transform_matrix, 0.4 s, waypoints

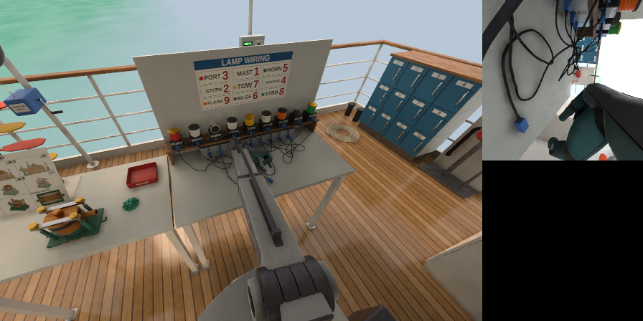R 575 -299 96, -73 -23 -64, 30 -95 0, 14, tips 15 24 122, 15 71 123, 6 36 87, -8 31 78, -18 32 70. Base. Camera 27 135 836, 64 -31 -71, -44 -90 0
matrix: 0.612 0.298 -0.733 0.575 0.191 -0.954 -0.229 -0.299 -0.768 0.000 -0.641 0.096; gripper: 0.014; thumb: 0.015 0.024 0.122; index: 0.015 0.071 0.123; middle: 0.006 0.036 0.087; ring: -0.008 0.031 0.078; little: -0.018 0.032 0.070
base: 0.000 0.000 0.000

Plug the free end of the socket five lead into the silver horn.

matrix: 0.600 0.348 -0.721 0.557 0.222 -0.938 -0.268 -0.305 -0.769 0.001 -0.639 0.016; gripper: 0.013; index: 0.015 0.070 0.123; little: -0.018 0.033 0.071
